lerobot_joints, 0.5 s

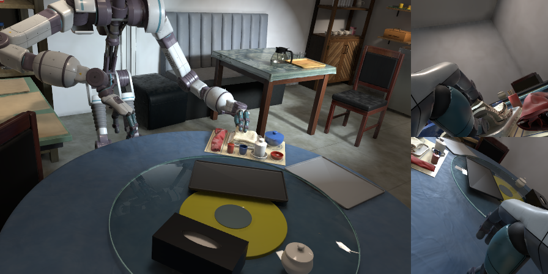R joints 85 58 -82 116 46 -49 40, 671 -162 110, 4 3 -100, 87 49 5, 58, tips 21 19 154, 30 97 155, 5 97 155. L joints 20 30 11 83 132 -39 -94, 714 448 44, 73 -43 -53, -53 14 -84, 16, tips 22 -40 153, 30 -76 154, 6 -76 154. Torso joints 483. Base. Camera 2048 -608 794, -76 48 -43, 49 86 9
{"right_j1.pos": 84.8, "right_j2.pos": 57.6, "right_j3.pos": -82.3, "right_j4.pos": 115.5, "right_j5.pos": 45.5, "right_j6.pos": -48.5, "right_j7.pos": 39.5, "right_grip.pos": 49, "right_thumb_x.pos": 21.1, "right_thumb_y.pos": 18.7, "right_thumb_z.pos": 153.6, "right_index_x.pos": 29.9, "right_index_y.pos": 97.2, "right_index_z.pos": 154.5, "right_middle_x.pos": 5.5, "right_middle_y.pos": 97.3, "right_middle_z.pos": 154.5, "left_j1.pos": 20.2, "left_j2.pos": 30.2, "left_j3.pos": 11.1, "left_j4.pos": 82.6, "left_j5.pos": 131.6, "left_j6.pos": -39.3, "left_j7.pos": -93.6, "left_grip.pos": 14, "left_thumb_x.pos": 21.5, "left_thumb_y.pos": -39.7, "left_thumb_z.pos": 153.3, "left_index_x.pos": 30.1, "left_index_y.pos": -76.4, "left_index_z.pos": 154.4, "left_middle_x.pos": 5.9, "left_middle_y.pos": -76.2, "left_middle_z.pos": 154.0, "t1.pos": 482.9, "forward.pos": 0.0, "left.pos": 0.0, "turn_left.pos": 0.0}

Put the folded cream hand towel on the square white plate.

{"right_j1.pos": 84.8, "right_j2.pos": 57.6, "right_j3.pos": -82.4, "right_j4.pos": 115.4, "right_j5.pos": 45.5, "right_j6.pos": -48.4, "right_j7.pos": 39.5, "right_grip.pos": 49, "right_thumb_x.pos": 21.2, "right_thumb_y.pos": 19.0, "right_thumb_z.pos": 153.6, "right_index_x.pos": 29.9, "right_index_y.pos": 97.4, "right_index_z.pos": 154.5, "right_middle_x.pos": 5.5, "right_middle_y.pos": 97.3, "right_middle_z.pos": 154.5, "left_j1.pos": 20.3, "left_j2.pos": 31.1, "left_j3.pos": 10.2, "left_j4.pos": 82.9, "left_j5.pos": 132.5, "left_j6.pos": -38.4, "left_j7.pos": -93.6, "left_grip.pos": 22, "left_thumb_x.pos": 21.2, "left_thumb_y.pos": -34.5, "left_thumb_z.pos": 153.2, "left_index_x.pos": 30.1, "left_index_y.pos": -81.8, "left_index_z.pos": 154.4, "left_middle_x.pos": 5.9, "left_middle_y.pos": -81.8, "left_middle_z.pos": 154.0, "t1.pos": 483.2, "forward.pos": 0.1, "left.pos": 0.2, "turn_left.pos": 0.0}
